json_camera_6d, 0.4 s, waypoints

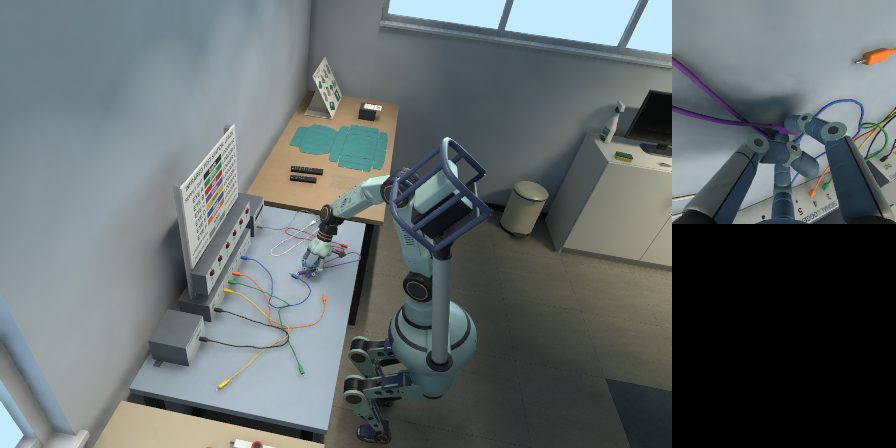R -97 192 1733, -34 90 28, -52 8 -85, 18, tips 0 27 105, 11 3 144, -12 4 145. Base. Camera 1236, 10 -79 -61
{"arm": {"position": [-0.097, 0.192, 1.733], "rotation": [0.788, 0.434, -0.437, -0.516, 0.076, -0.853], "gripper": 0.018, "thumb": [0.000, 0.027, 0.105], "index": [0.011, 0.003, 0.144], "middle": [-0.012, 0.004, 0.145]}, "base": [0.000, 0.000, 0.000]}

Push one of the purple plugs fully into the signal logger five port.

{"arm": {"position": [-0.111, 0.108, 1.715], "rotation": [0.669, 0.496, -0.553, -0.650, 0.029, -0.760], "gripper": 0.003, "thumb": [0.000, 0.027, 0.105], "index": [0.000, 0.002, 0.139], "middle": [-0.002, 0.003, 0.141]}, "base": [0.000, 0.000, 0.000]}
